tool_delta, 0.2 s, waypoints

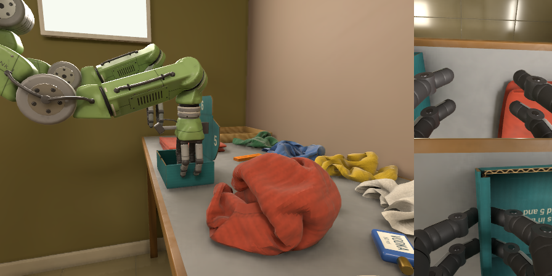R -50 193 646, -2 100 8, -30 -8 95, 3, tips 19 -9 146, 18 10 146, -18 10 146, -18 -9 146. L -206 90 956, 0 100 0, -30 0 95, 60, tips 18 38 147, 18 -38 147, -18 -37 146, -18 37 146. Base. Camera 241, 0 16 99, 100 0 0

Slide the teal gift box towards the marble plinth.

R501500499500500500497t500524486i500466477m500465477r500535477 L501500500500500500501t500500500i500500500m500500500r500500500 B513496500
